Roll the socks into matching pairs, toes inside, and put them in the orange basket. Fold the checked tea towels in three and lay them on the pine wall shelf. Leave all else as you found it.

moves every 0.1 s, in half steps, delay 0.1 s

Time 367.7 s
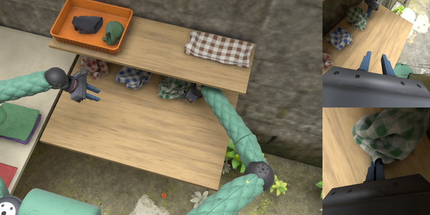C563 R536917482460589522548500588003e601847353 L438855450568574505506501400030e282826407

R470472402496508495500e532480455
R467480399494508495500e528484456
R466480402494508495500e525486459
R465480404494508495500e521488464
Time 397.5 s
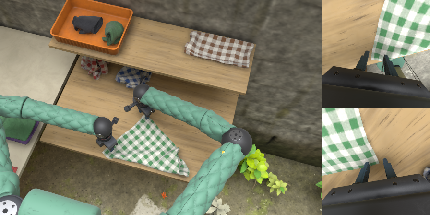C563 R486920459500600500435500576039e578827380 L444916414500600500569500428041e320845431

hold
hold
hold
R501500498500494500500 L499508496498496499500
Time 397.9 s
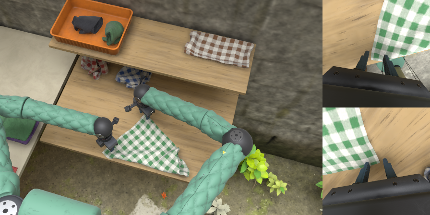C563 R486920459500600500435500576039e578827380 L444916414500600500569500428041e321845432

R503504497499490498500 L494518494498494499500
R505508494499490496500 L491522492498494499500
R505508494497490497500 L493522490498494499500
R505508494498488499500 L493522490498494499500
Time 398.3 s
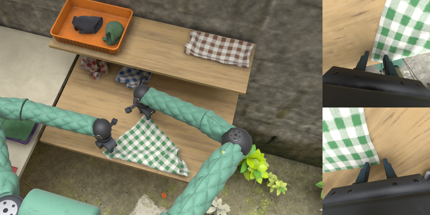C563 R487922458501600500431501572039e578828380 L443919414501600499571498430041e319847430

R503506495498490499500 L493520492499494498500
R503502497 L498512494
R501498498500498500500
hold
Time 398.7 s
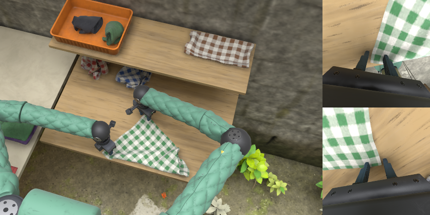C563 R487924458503600498426503567039e577828380 L442924412502600498574497433041e317850429

hold
hold
R501498498 L499500498
R501500498 L499502498
R501502498 L501502498
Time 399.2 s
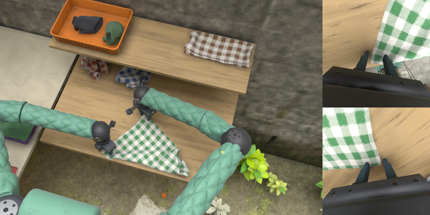C563 R487924458502600498426503567039e577829380 L442924412502600498574497433041e317850429

R501502498 L501502498
R501502498 L501502498
R501504498500500500494 L501504496499500498492
R503504497 L503502495
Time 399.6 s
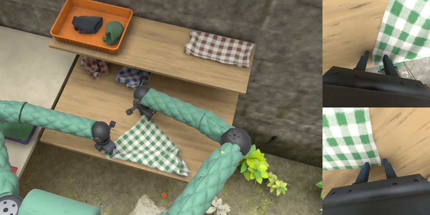C563 R487924458502600498426503567039e577829380 L442924412502600498574497433041e317851429

R506502494500500500493 L506502492498500501485
R508504491 L508502491
R508502491500500500492 L510502491500500500493
R508502491 L510502491
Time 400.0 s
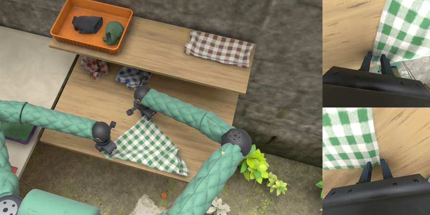C563 R488924457503600498426503567019e578829380 L442924411502600497574496433019e318851429

R506502492500500500494 L508502491500500500493
R508502491 L506502492
R506502492501500502495 L506502492500500500496
R508502491 L508502491
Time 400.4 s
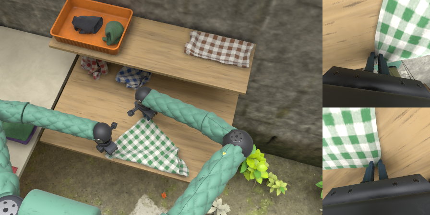C563 R490924456503600498426504567006e579829379 L444924410503600497574496433007e319852430

R508502491500500500495 L508502491
R508502491 L508500491
R506502492 L508500491
R506502492
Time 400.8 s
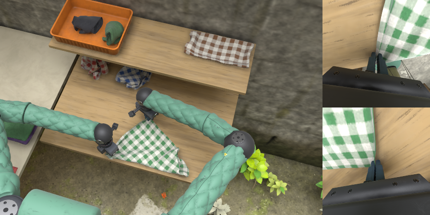C563 R490924455502600498426503567002e580829378 L445924409503600497574496433006e321852430

L503502497
L501502498
hold
hold
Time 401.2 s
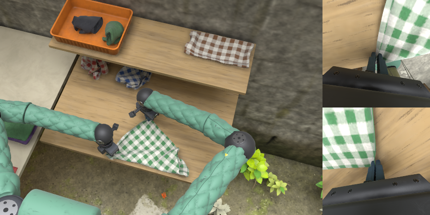C563 R491924455502600498426503567002e581829377 L445924409503600497574496433006e321852430

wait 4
R505486494500504500500 L502486499500504500500
R507470489502508501500 L504468501502508501500
R509458489502510501500 L504456501502510501495
R510454486502510501500 L504454499502510501500
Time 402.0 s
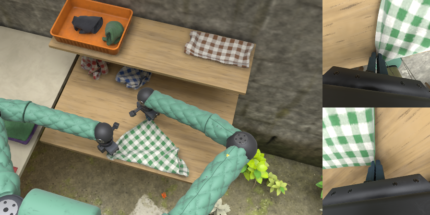C563 R492921454502600499429502570002e582828376 L446920409502600498571497430005e321851431

R511456488501510502500 L502456501502508501500
R509456489501510502500e510484491 L502456501503508503500e506490506
R510456491502510501500e508482491 L503458503503510503500e511476509
R508460491502508501500e508488491 L502462501502510501500e511466509
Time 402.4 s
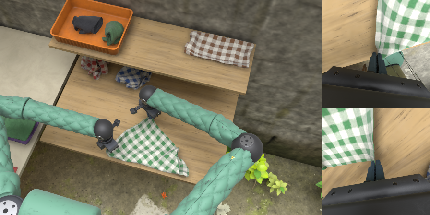C563 R494911452501600500434501575002e586823373 L446911410501600499567499426002e322847432

R506474492e503498497 L502472499e506480505
L501488498500502500500
hold
hold
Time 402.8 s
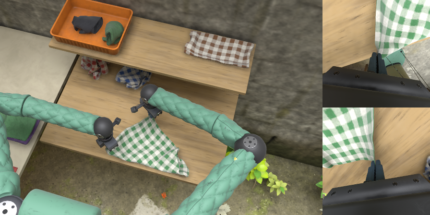C563 R495907451500600500436500577002e588820371 L446907410500600500564500423002e323842433

hold
R507482489500506500500 L501482498500506500500
R517462480500510500500 L503462497501510502500
R529440472501516502500 L508442500501514502500
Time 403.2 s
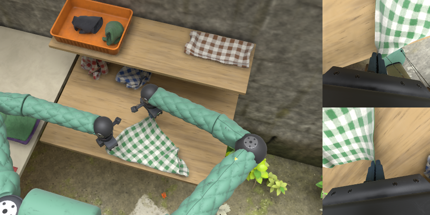C563 R495907450500600500437500578002e589820370 L446907410500600500563500422002e323841433

R538428466500520500500e527468467 L511428501500520500500
R537420464500522500500 L512420507500522500500
R534418467498522501500 L509420510500522500500e512458507
R532418469498522501500 L508418514501522502500e509452508
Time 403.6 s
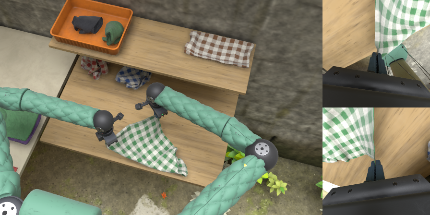C563 R503891443500600501449499586002e595813362 L448891411500600500551500414002e325835435

R532418474498522501500 L508418514500522500500e510454505
R528422477498522501500 L507420515500522500500
R526418484500522500500 L506418519500522500500
R526416484500524500500e508464479 L508416525500522500500
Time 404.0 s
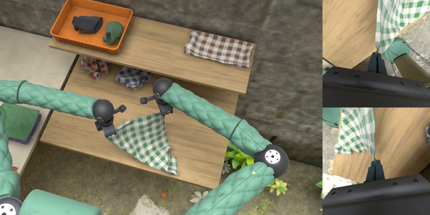C563 R509877439499600500461500592002e601806354 L450876414500600500538500408002e326824436

R524418484500522500500 L508418527501522502500
R525414486500522500500 L510416533500522500500
R523416487500522500500 L509418537500522500500
R520414490500524500500e498468488 L510416541500522500500
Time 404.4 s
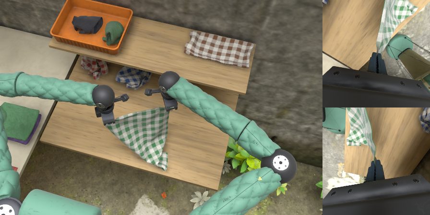C563 R515857436499600500479499598002e604798347 L452857422500600500521500402002e328816436

R518418490499524498500e497466490 L511418543500524500500
R512418492499522498500e496468493 L512420545502524499500
R510420493500522500500e493470496 L510420547502522499500
R506424498498520501500e490472501 L510424547500520500500
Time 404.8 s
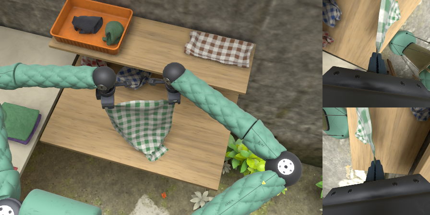C563 R518842435500600500494500600002e605790342 L454842430500600500506500400002e330809436

R507424502500520500500e487472506 L513426548500520500500e521452500
R504430507500518500500e485476511 L511430551502518499500e519436494
R507430510500518500500e483476513 L512428553502516499500e524450497
R507430517500518500500e480476517 L513430555500518500500e529452498
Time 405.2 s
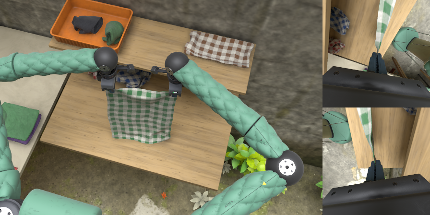C563 R520826436499600500509500600002e604783340 L457826442500600500491500400002e334798435

R509430522500518500500e479474519 L514432559500518500500e530446495
R508436525500518500500 L512434561502518499500e533458498
R508436525499518498500 L512438561502518499500e537460499
R507448523501514498500 L511450551502514499500e532456494
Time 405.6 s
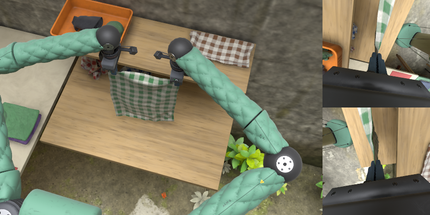C563 R523812441499600500523501597002e600777341 L460812455500600499477499403002e338787434

R505462515502510499500 L507462538502510499500e526468496
R500478506 L503478518
R498490501500502500500
hold
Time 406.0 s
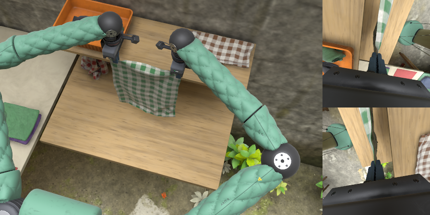C563 R524806444500600500528500596002e598773343 L462806462500600500472500404002e342779433

L498496499
R498498499
hold
L496496495
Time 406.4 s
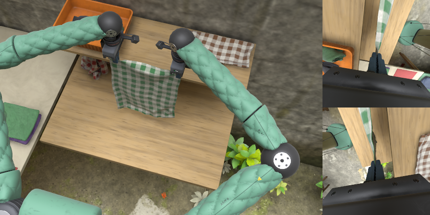C563 R524806444500600500528500596002e597773343 L462806462500600500472500404002e342779433

R495496497
hold
hold
hold
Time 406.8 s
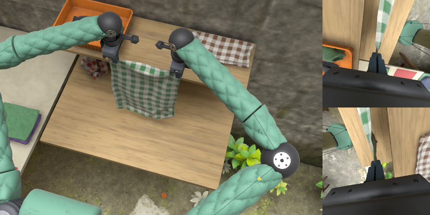C563 R523806444500600500528500596002e597773343 L462805462500600500472500404002e342779433

hold
hold
hold
hold
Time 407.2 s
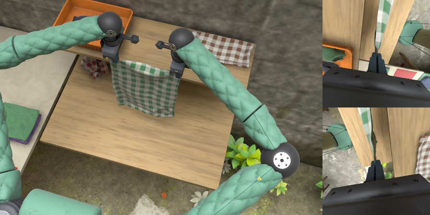C563 R523806444500600500528500596002e597773343 L462806462500600500472500404002e342779433

hold
hold
hold
hold
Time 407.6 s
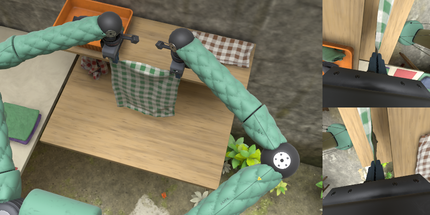C563 R523806444500600500528500596002e597773343 L462806462500600500472500404002e342779433

hold
hold
hold
hold
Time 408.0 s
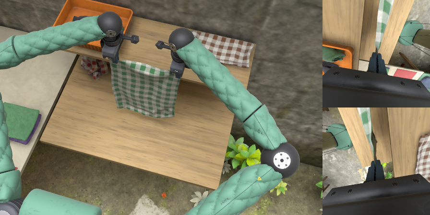C563 R523806444500600500528500596002e597773343 L462806462500600500472500404002e342779433

hold
hold
hold
hold
